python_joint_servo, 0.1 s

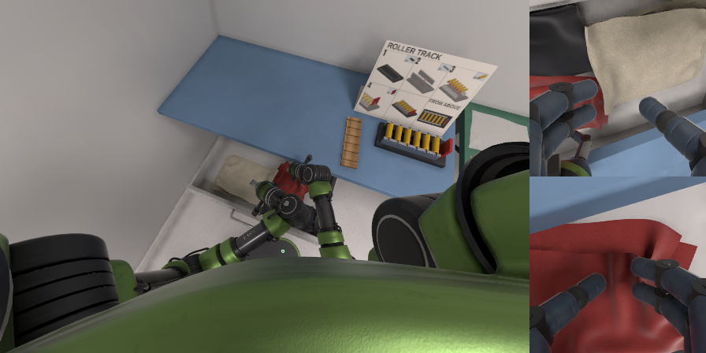R joints 2 -18 111 24 -59 118, 436 -222 742, 19 -20 -96, -67 -74 2, 21, tips 0 -19 144, 12 19 146, -12 19 146. L joints -68 -3 114 -65 -111 -88, 343 -42 872, 38 7 -92, 65 69 33, 35, tips 0 27 145, 12 -25 147, -12 -26 147. Torso joints 601. Base. Head -9 66. Camera 91 -10 1584, 40 -6 -91, -15 -99 0
right.servo_j([0.033, -0.309, 1.942, 0.412, -1.030, 2.059])
right.gripper.move(0.021)
right.move_thumb(0.000, -0.019, 0.144)
right.move_index(0.012, 0.019, 0.146)
right.move_middle(-0.012, 0.019, 0.146)
left.servo_j([-1.191, -0.049, 1.986, -1.138, -1.941, -1.542])
left.gripper.move(0.035)
left.move_thumb(0.000, 0.027, 0.145)
left.move_index(0.012, -0.025, 0.147)
left.move_middle(-0.012, -0.026, 0.147)
torso.move(0.601)
base.move(0.000, 0.000, 0.000)
head.move(-0.149, 1.149)

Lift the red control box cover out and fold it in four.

right.servo_j([0.036, -0.310, 1.937, 0.416, -1.026, 2.054])
right.gripper.move(0.018)
right.move_thumb(0.000, -0.022, 0.145)
right.move_index(0.012, 0.020, 0.147)
right.move_middle(-0.012, 0.020, 0.147)
left.move_thumb(0.000, 0.027, 0.146)
left.move_middle(-0.012, -0.025, 0.147)
